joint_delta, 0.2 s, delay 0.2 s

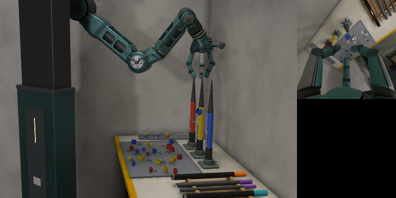R joints 68 45 97 26 -106 153, 309 -464 382, -1 -3 -100, -89 45 -1, 35, tips 0 -27 153, 19 11 152, -25 15 153. Torso joints 734. Base. Camera -1063 -1232 548, 79 59 -17, 61 -80 1

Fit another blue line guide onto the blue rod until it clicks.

R427316716473475540501t500500499i504503500m502499499 B500500500
